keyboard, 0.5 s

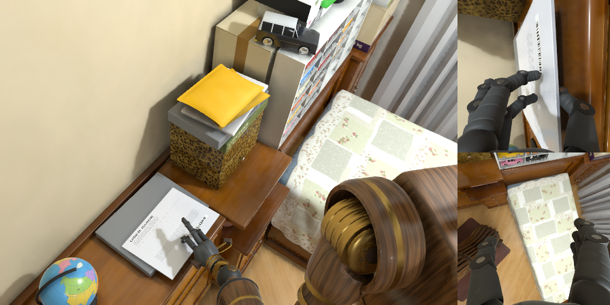R 820 671 799, -11 90 42, 70 -23 68, 126, tips 0 -75 145, 23 74 147, 0 74 147, -23 74 147. L 0 1233 609, -55 40 73, 24 91 -33, 91, tips 0 34 146, 23 1 141, 0 -74 146, -23 1 141. Camera 1291, 9 78 63, 99 -11 0

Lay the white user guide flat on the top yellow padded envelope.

R> a1 f1 w1 L> f1 s1 x25 thumb 0 -23 -12 index 0 12 -10 ring 0 13 -11
